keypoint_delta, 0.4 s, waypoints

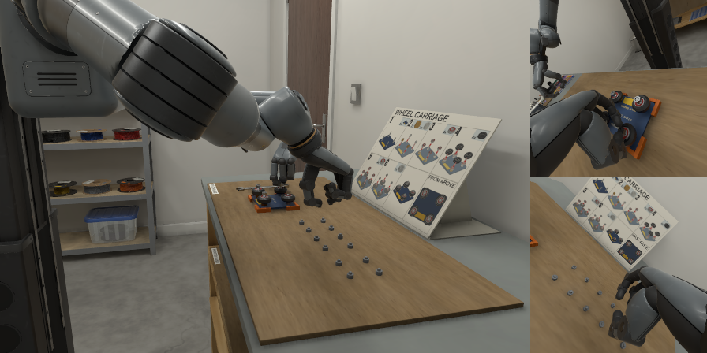R 123 245 763, 0 100 0, 93 0 38, 8, tips 17 29 108, 25 64 109, 6 43 75, -13 40 66. L 48 290 1102, 1 100 0, 33 0 94, 2, tips 16 -32 108, 25 -56 109, 6 -45 64, -14 -42 57. Base. Camera 1243, 0 23 97, 100 0 0

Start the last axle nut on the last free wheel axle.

R499499500497500498505500502t499499500i499500500m500500500r500500499 L501502503477500506519500498t500504500i500494500m500501501r500500500 B500500500
